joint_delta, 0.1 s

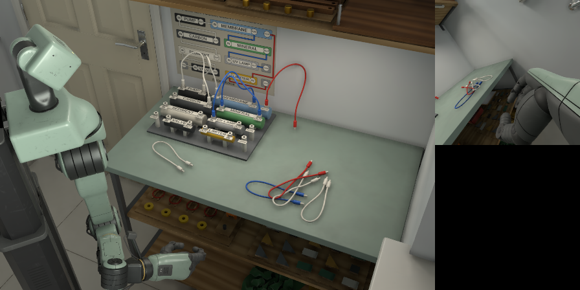R joints 93 -21 140 74 -108 6, 303 -138 73, 60 64 -48, 74 -68 1, 14, tips 22 33 129, 23 80 130, 8 53 90, -13 48 80. Torso joints 532. Base. Camera 79 -1023 1249, 27 71 -65, 92 -39 -4

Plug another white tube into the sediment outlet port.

R501500500500500500501t500500500i500500500m500500500r500500500 B509500557
